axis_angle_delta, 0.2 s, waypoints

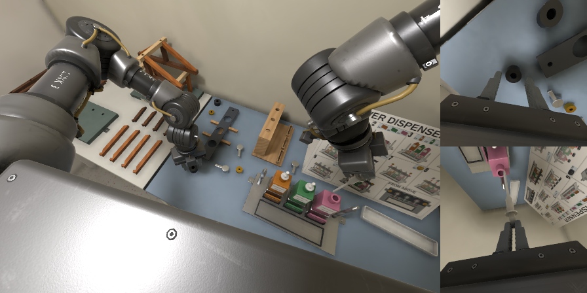R 371 -252 304, -2 -70 -71, 100 -4 1, 8. L 377 212 43, 0 0 -100, 58 -81 0, 48. Base. Camera 116 18 677, 50 15 -85, 29 -96 0

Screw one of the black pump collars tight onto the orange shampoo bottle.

right position: -1.1 -1.1 -0.6; rotation: -0.41 0.79 -0.46 0.4; gripper: 0.0
left position: 0.0 0.1 0.0; rotation: -0.29 -0.13 -0.95 0.2
